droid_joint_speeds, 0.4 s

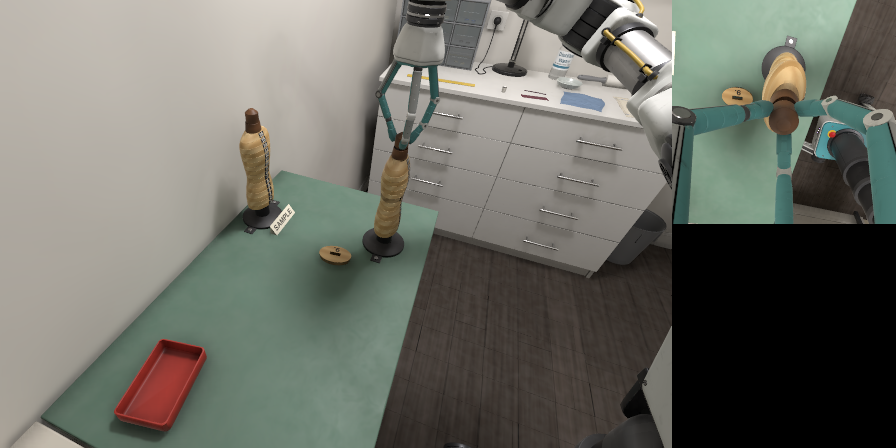R joints 138 79 -119 105 -78 103 44, 415 -403 282, 0 0 -100, -94 33 0, 22, tips 0 -18 199, 14 9 200, -15 9 199. Torso joints 338. Base. Camera 376 253 604, 18 -74 -65, -96 -28 5

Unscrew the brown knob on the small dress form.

[-0.03, 0.00, 0.04, 0.01, -0.01, 0.01, -2.02, 0.96, 0.000, 0.000, 0.000, 0.000, 0.000, 0.000, 0.000, 0.000, 0.000, 0.001, 0.000, 0.000, 0.000]
